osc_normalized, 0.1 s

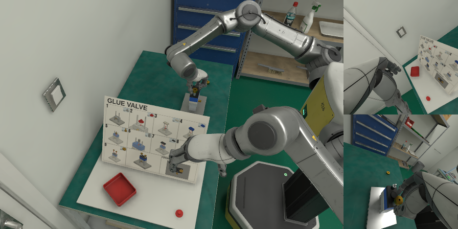R 608 -110 162, 1 0 -100, -57 -82 0, 33, tips 15 26 134, 26 75 136, 7 75 135, -11 44 71. L 527 422 414, 0 0 -100, -100 0 0, 104, tips 9 10 133, 25 -112 135, 7 -113 135, -11 -113 131. Base. Camera 537 730 963, 13 -63 -77, -97 -23 2

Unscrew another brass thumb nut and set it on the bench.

[0.000, 0.000, 0.000, 0.003, 0.006, -0.310, 0.37, 0.000, 0.000, 0.000, 0.000, 0.000, 0.000, 0.000, 0.000, 0.000, 0.000, 0.000, 0.000, 0.000, 0.000, 0.000, 0.000, 0.000, 0.000, -1.00, 0.000, 0.000, 0.000, 0.000, 0.000, 0.000, 0.000, 0.000, 0.000, 0.000, 0.000, 0.000, 0.000, 0.000, 0.000]
